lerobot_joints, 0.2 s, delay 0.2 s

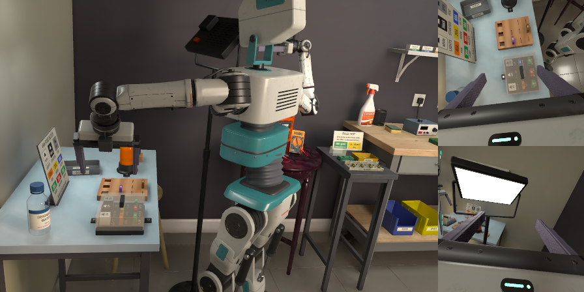R joints -2 64 73 114 -43 85 -19, 293 -346 505, 58 81 -7, 81 -58 8, 128. L joints 66 135 -81 91 -44 82 -91, 160 605 179, 35 -34 -87, -70 -72 0, 128. Torso joints 393. Base. Camera -613 1222 597, 53 -79 -32, -81 -58 10
{"right_j1.pos": -1.7, "right_j2.pos": 63.9, "right_j3.pos": 73.2, "right_j4.pos": 113.8, "right_j5.pos": -42.9, "right_j6.pos": 85.1, "right_j7.pos": -19.2, "right_grip.pos": 100, "left_j1.pos": 66.3, "left_j2.pos": 134.6, "left_j3.pos": -80.7, "left_j4.pos": 91.4, "left_j5.pos": -44.2, "left_j6.pos": 81.6, "left_j7.pos": -91.4, "left_grip.pos": 100, "t1.pos": 393.1, "forward.pos": 0.0, "left.pos": 0.0, "turn_left.pos": 0.0}

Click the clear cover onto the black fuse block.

{"done": true}
